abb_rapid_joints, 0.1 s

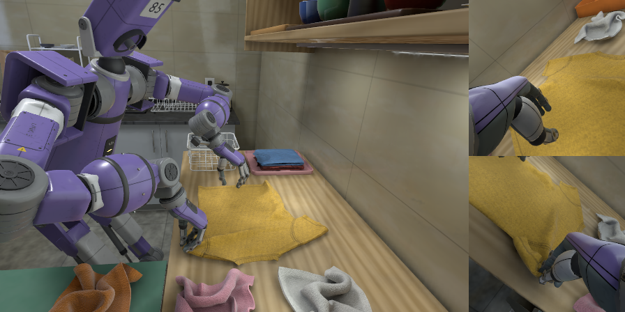R joints 91 65 -95 135 43 -65 57, 355 -169 32, -23 -10 -97, 90 37 -25, 0, tips 15 42 126, 23 53 126, 3 52 127, -13 47 122. L joints 99 42 -95 133 33 -88 94, 428 78 93, 0 0 -100, -100 0 0, 34, tips 15 -23 124, 21 -71 125, 4 -72 126, -12 -72 121. Torso joints 427. Base. Camera 579 -719 528, -17 91 -38, 98 19 4
T_ROB_R: MoveAbsJ [90.5,64.8,-94.9,134.8,42.7,-65.1,57.1], vmax, fine, tool0;
T_ROB_R: g_MoveTo 0.0;
T_ROB_R: Set_thumb [15.1,41.6,125.9];
T_ROB_R: Set_index [22.6,53.4,126.3];
T_ROB_R: Set_middle [3.3,51.5,127.3];
T_ROB_R: Set_ring [-12.9,47.0,121.8];
T_ROB_L: MoveAbsJ [99.4,42.3,-95.1,132.8,32.8,-88.3,93.6], vmax, fine, tool0;
T_ROB_L: g_MoveTo 33.8;
T_ROB_L: Set_thumb [15.3,-22.6,124.4];
T_ROB_L: Set_index [20.9,-71.2,125.1];
T_ROB_L: Set_middle [3.6,-71.7,125.7];
T_ROB_L: Set_ring [-12.3,-72.3,121.4];
Set_torso [427.0];
Set_base [0.0,0.0,0.0];

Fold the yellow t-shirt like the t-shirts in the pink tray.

T_ROB_R: MoveAbsJ [90.4,66.0,-94.3,133.9,43.2,-64.7,57.8], vmax, fine, tool0;
T_ROB_R: Set_thumb [17.0,69.1,115.3];
T_ROB_R: Set_index [20.0,38.8,120.0];
T_ROB_R: Set_middle [4.6,41.4,122.0];
T_ROB_R: Set_ring [-12.9,47.5,121.7];
T_ROB_L: g_MoveTo 34.0;
T_ROB_L: Set_thumb [15.4,-22.3,124.4];
T_ROB_L: Set_index [20.8,-71.2,125.8];
T_ROB_L: Set_middle [3.6,-71.3,125.2];
T_ROB_L: Set_ring [-12.4,-72.5,121.5];
Set_base [-11.0,-3.4,2.0];
